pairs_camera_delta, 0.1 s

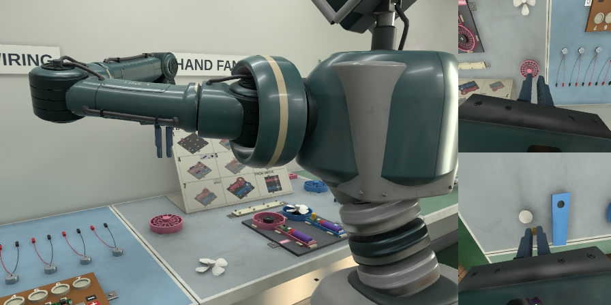R 448 133 1173, -1 98 21, -59 -18 79, 10. L -161 0 878, -1 98 22, -95 6 -30, 12. Base. Camera 417, 1 -98 -21

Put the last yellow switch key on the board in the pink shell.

R: position x=-36 y=-16 z=-30 rotation rx=+0.1 ry=-6.2 rz=-1.3 grip=-2 | L: position x=+0 y=+0 z=+0
